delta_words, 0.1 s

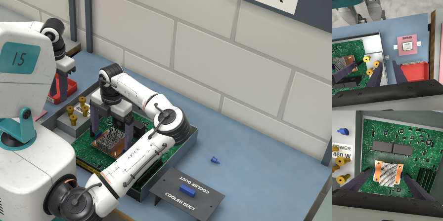R -97 1221 1233, 0 100 0, 83 0 -56, 124. L -286 1159 1360, 0 100 0, -83 0 56, 36. Base. Camera 1265, 5 66 75, 100 -7 0

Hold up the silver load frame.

R right 1 down 12 L right 0 tipaway 0 B500500500
